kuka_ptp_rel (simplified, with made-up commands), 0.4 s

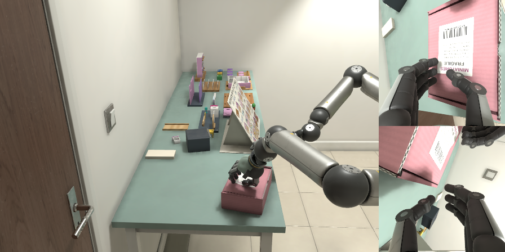R joints 116 41 -128 118 -7 -39 98, 674 -69 115, 84 40 -35, 14 47 87, 19, tips 0 -23 145, 23 14 147, 0 13 146, -23 14 147. L joints 107 40 -100 94 -54 3 140, 689 111 95, 46 -39 -80, -86 3 -51, 17, tips 0 18 144, 23 -16 147, 0 -17 147, -23 -17 147. Torso joints 545. Base. Camera 384 1215 814, 38 -83 -40, -92 -40 -5

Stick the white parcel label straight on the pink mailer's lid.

R: PTP_REL {A1 -7.09, A2 7.94, A3 5.17, A4 -7.38, A5 0.94, A6 22.81, A7 -2.05}
R: GRIP(12.7)
R: SET_thumb({thumb_x 0.0, thumb_y 1.1, thumb_z -1.0})
R: SET_index({index_x 0.0, index_y -1.0, index_z -0.4})
R: SET_middle({middle_x 0.0, middle_y 0.2, middle_z 0.4})
R: SET_ring({ring_x 0.0, ring_y -0.2, ring_z -0.1})
L: PTP_REL {A1 -0.11, A2 -0.05, A3 -0.04, A4 -0.11, A5 0.08, A6 -0.01, A7 -0.07}
L: GRIP(30.2)
L: SET_thumb({thumb_x 0.0, thumb_y -1.0, thumb_z 0.5})
